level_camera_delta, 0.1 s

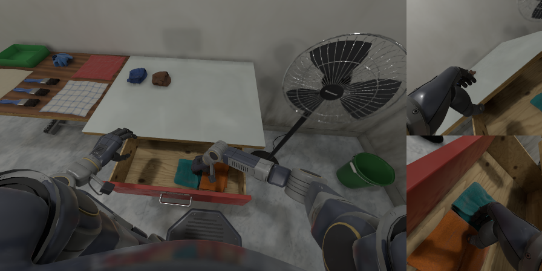R -1 768 266, 24 97 -2, -97 24 8, 34, tips 15 23 124, 21 71 125, 4 72 125, -12 72 121, -28 74 110. L -279 505 279, 17 85 50, -28 53 -81, 59, tips 14 -10 124, 21 -84 126, 4 -84 125, -12 -84 122, -27 -87 109. Base. Head 5 57. Camera 1432, 0 84 54, 100 0 0

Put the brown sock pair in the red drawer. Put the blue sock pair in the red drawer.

R498495501500500504508t500495500i500505500m500505500r500505500l500505500 L500500500500500500501t500500500i500500500m500500500r500500500l500500500
